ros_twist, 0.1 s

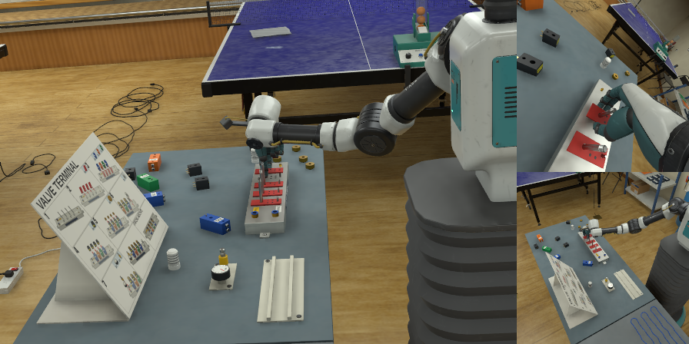R 472 -630 55, 1 0 -100, 2 -100 0, 27, tips 15 26 124, 23 68 125, 6 68 125, -10 43 56, -22 41 51. Base. Camera 312 1275 795, 9 -93 -36, -99 -6 -9

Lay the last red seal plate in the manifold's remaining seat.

twist: {linear: {x: 0.002, y: 0.001, z: -0.031}, angular: {x: 0.00, y: 0.00, z: 0.00}}
gripper: {position: 0.012}
thumb: {thumb_x: 0.000, thumb_y: 0.000, thumb_z: 0.000}
index: {index_x: 0.000, index_y: 0.000, index_z: 0.000}
middle: {middle_x: 0.000, middle_y: 0.000, middle_z: 0.000}
ring: {ring_x: 0.000, ring_y: 0.000, ring_z: 0.000}
little: {little_x: 0.000, little_y: 0.000, little_z: 0.000}
cmd_vel: {linear: {x: 0.000, y: 0.000}, angular: {z: 0.00}}
